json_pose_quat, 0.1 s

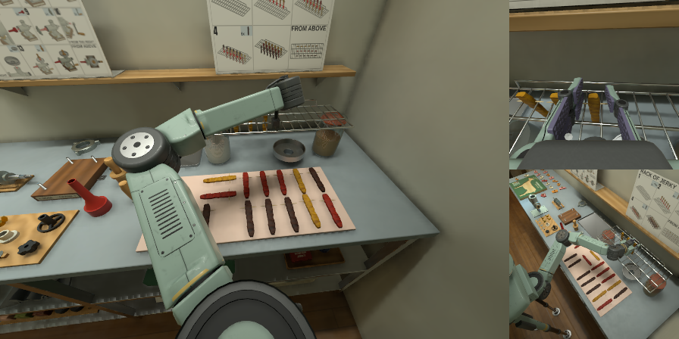R 902 -128 209, 89 9 -44, 7 -100 -5, 38. Base. Head -6 43. Camera 238 -9 476, 73 -8 -68, -11 -99 0
{"arm": {"position": [0.902, -0.128, 0.209], "rotation": [0.041, -0.849, -0.017, -0.526], "gripper": 0.038}, "base": [0.000, 0.000, 0.000], "head": [-0.110, 0.751]}

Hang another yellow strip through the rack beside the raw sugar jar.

{"arm": {"position": [0.901, -0.128, 0.210], "rotation": [0.042, -0.849, -0.017, -0.527]}}
